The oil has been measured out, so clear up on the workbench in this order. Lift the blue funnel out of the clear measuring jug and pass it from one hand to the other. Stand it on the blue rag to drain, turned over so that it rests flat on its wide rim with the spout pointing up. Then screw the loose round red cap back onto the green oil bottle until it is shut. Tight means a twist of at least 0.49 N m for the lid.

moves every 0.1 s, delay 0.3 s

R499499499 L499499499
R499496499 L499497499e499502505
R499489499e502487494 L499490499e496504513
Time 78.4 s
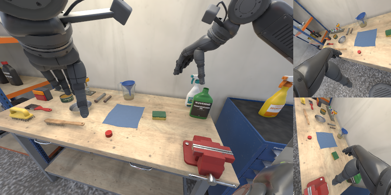C530 R537531349500600500446500584096t515488623i521606624m504606625r487607622l472604602e608525298 L459534307500600500553500415096t515512623i521394624m504394625r487393622l472396602e410498238

R499480499e502475490 L499481499e495502518
R499474499e501468489 L499474499e497498518
R499472499e500467490 L499472499e499495516
R499475499e500471493 L499475500e500493513
R498477500e500474495 L499478500e501492512
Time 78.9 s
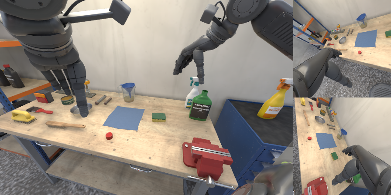C529 R536531350500600500446500584096t515488623i521606624m504606625r487607622l472604602e607525297 L458533308500600500553500415096t515512623i521394624m504394625r487393622l472396602e407504243

R498479501e501475496 L498480500e500493512
R498480501e501476497 L498482500e500494513
R498485500e503481498 L498486500e499497514
Re502490499 Le501504513
hold
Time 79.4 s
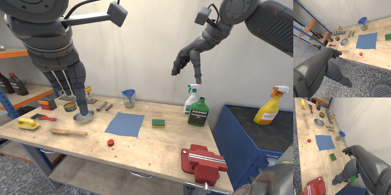C528 R534531352500600500446500584096t515488623i521606624m504606625r487607622l472604602e605521295 L457533311500600500553500416096t515512623i521394624m504394625r487393622l472396602e405512252

hold
hold
hold
hold
hold
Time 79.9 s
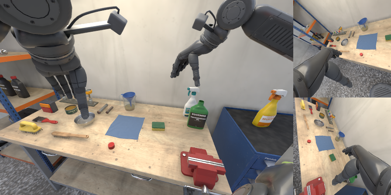C528 R534533353500600500446500584096t515488623i521606624m504606625r487607622l472604602e606520295 L456535311500600500553500416096t515512623i521394624m504394625r487393622l472396602e405517256

R499499500 L499499500i501500500r500511501l500502501
Li502500500m501500500r500542494l502524507
Li502500500m502500500r502563467l506554496
Lr503549448l507560468
Lr502521458l505536455
Ll501510466
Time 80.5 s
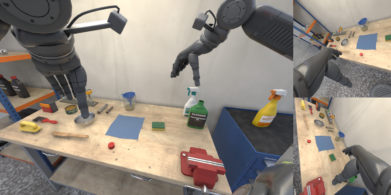C528 R534532353500600500446500584096t515488623i521606624m504606625r487607622l472604602e606520295 L457535311500600500553500415096t515512623i522395624m504394625r487412622l472404606e405517257

Ll500499485
Li500502501r500499495
R500501502501500501500 L497499500501500499500t500497501i500503501m500501500r500499496l501499497
R501504506501499503500 L495498501502500497500t500493502i500506502m500504501r500500497l501500497e495500496
R503509515503498506500 L491497503503500494500t500499500i500501500m501500500r500500499l500500499e488499490
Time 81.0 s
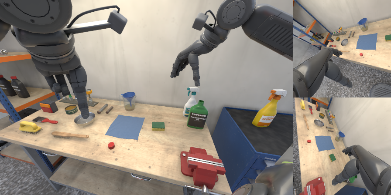C528 R534532353500600500446500584096t515488623i521606624m504606625r487607622l472604602e606520295 L457535311500600500553500415096t515512623i523394624m506394625r490461570l478462562e405517257

R505515525505496510500 L486496506505500491500t500492502i500505501m500505500r500500499l500500499e482499484
R507521534506495513500 L481496509507500487500t500498500i501499499m500501499r500499500l500500501e476503480
R509526541507494516500 L478495511509501485500t500499500i501498499m500499500e473507477
R511527545508494517500 L476494512510501483500t500491501i500497499m500503500r500500499l500500499e472513479
R511529546508494518500 L476495512510501483500t500499500i500495498m500504500r500500501l500499500
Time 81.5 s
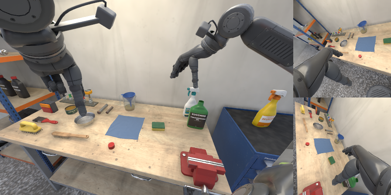C528 R535536359491600504444492583096t515488623i521606624m504606625r487607622l472604602e609529299 L454534313507600505553500415093t515507624i523402627m506396626r490460566l479461559e400517253

R510529546508494518500 L476495512510500482500t500498499i500496498m500505500r500500501
R509530546508494517500 L477496512510500483500i501496498m500505500r500500501l500500501
R506525544507495515500t500505501i500495501m500495500r500495500l500497502 L476495511510500483500t500498499i501503498m500505500
R500518540507497513500l500496502 L477495511510501483500t500496500i500500499m500502500
R488507535506501508500t500508501i500493501m500495500r500495500l500493504 L477495511510501483500t500485501i499500500m500506500r500500498l501500498
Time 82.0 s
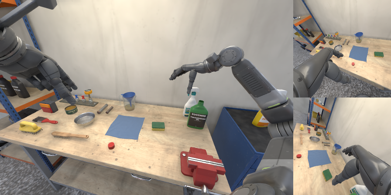C528 R539550382461591513442465574096t515488623i521606624m504606625r487607622l472604602e608564310 L444531320534592520552499415084t515502625i523404627m506401625r490460566l478461559e386525243

R475496529505504502500t500507500i500494500m500495500r500495500l500497501 L477496511510501483500t500497500i500496499m500503500r500500499l501500500
R464484524504507497500i500490500m500490500r500490500l500495502e471499528 L477496511510500483500t500499500i500504499m500505500
R455476520503509494500t500505500i500496500m500489500r500490500l501494503e459498536 L477496511510500483500i501506499m500503500r500500501
R449471518502510492500t500506500i500493500m500488500r500488500l501491503e452491538 L477496511510500483500t500499500i500508499m500504500
R449469518502511491500t500507500m500495500r500495500l500491502e448484536 L478496512510501483500t500490500i500499500m500504500r500500499l500500499
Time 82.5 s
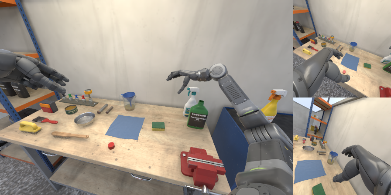C528 R536558402445581521448448567086t515497624i521597626m504600625r488600622l472598606e599574317 L434529327560573534550499414070t515492625i523404627m506409625r490460565l479461559e377540237

R450470517502512491500t500510500i500491500m500495500r500493500l500492501e448479531 L478496511510501483500t500498500i500500499m500502500r499500500l500500499
R450470517502512492500t500511500i500490500m500494500r500495500l500494500 L479496511510500483500t500498500i500504500m500503500r500500501l500500501
R451471517502511492500t500512500i500489500m500489500r500490500l500494500 L479496511510500484500t500499500i500504500m500504500r500500501l500500501
R451471517502511492500t500501500i500500499m500499500r500494500 L480496511510500484500t500498500i500506500e500523500
R450471518502511491500t500510499i500495499m500497499r500494500l500495500 L481497511509501484500t500497500i500502500e501521501
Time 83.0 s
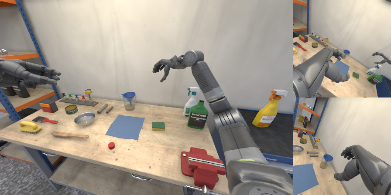C528 R512545413461586531453452574064t515507624i521586626m504586625r488586622l472585609e576569334 L424526334578546543549499413062t515489625i524410626m506414625r490460565l479461559e374553233

R450471518502511491500t500501500i500496500m500497500r500498500 L483497510508500486500t500491499i500505500m500505499r500500497l500500498
R452474517502510492500t500506500i500490500m500490500r500495500l500494500 L486498507507500489500t500501500i500502500m500501500r500500499l501500500
R457476514502509493500i500496500m500490500r500495500l500494500 L491498504505500492500t500503500
R469482510502507494500i500496500m500495500r500495500l500494500 L496498501r500500501l500500501
R481488506502505496500t500503500i500497500m500497500r500496500l500497500 L500498499501500498500
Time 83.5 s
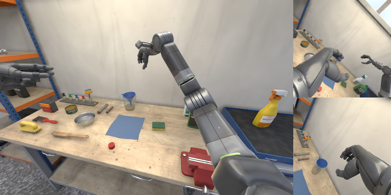C528 R488531423481590539460456581042t515520624i521575625m504578625r488576622l473577609e546551342 L414523340587516547548499412052t515485624i523417625m506419625r490460566l478461559e374564233

R491494504t500504500
R498497502501502500500i500499500m500499500
Rt501515497i500493499m500496499
Rt500501500i500500501m500499500
Ri500502500m500501500
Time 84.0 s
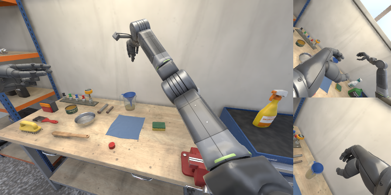C528 R474523428493590543464458583029t515524624i521568625m504568625r488569622l472570609e525535336 L412523342588506548548499412055t515488624i523418625m506419625r490460566l478461560e375568234

hold
Ri500501500
R501499497 L501498498
R501498497 L502497497
hold
